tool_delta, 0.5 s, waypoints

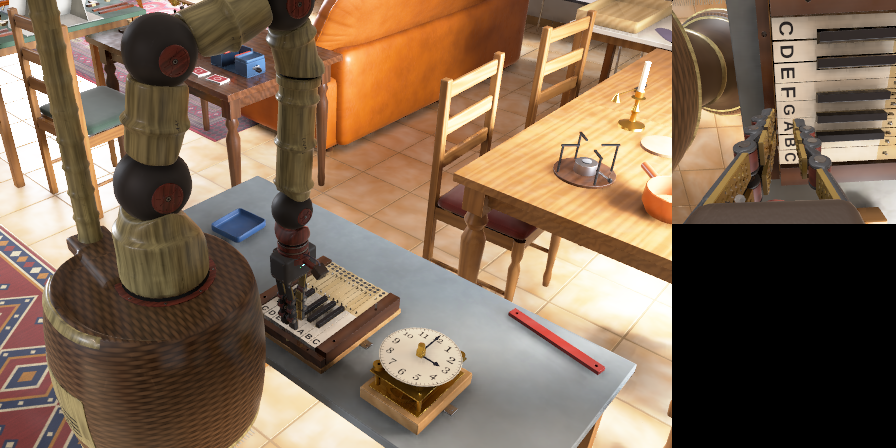R -72 1004 1178, 0 100 1, 68 -1 74, 20. Base. Camera 1095, 1 54 84, 100 -2 0

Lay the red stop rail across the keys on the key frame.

R485515490501500499500 B500500500
